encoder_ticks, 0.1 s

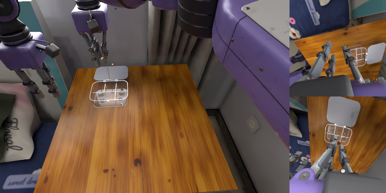R joints 139 23 -89 46 -76 88 -130, 738 129 785, 0 -1 -100, 3 -100 1, 12. L joints 137 89 -101 104 101 -77 132, 620 287 753, 0 0 -100, 100 2 0, 32. Torso joints 190. Camera 251 -4 1106, 67 -3 -74, -5 -100 0
3633,2315,1031,2569,1186,3052,569,12,3607,3065,897,3234,3200,1173,3555,32,190

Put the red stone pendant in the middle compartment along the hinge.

3592,2310,1022,2578,1165,3009,573,9,3607,3065,897,3234,3200,1173,3555,32,190
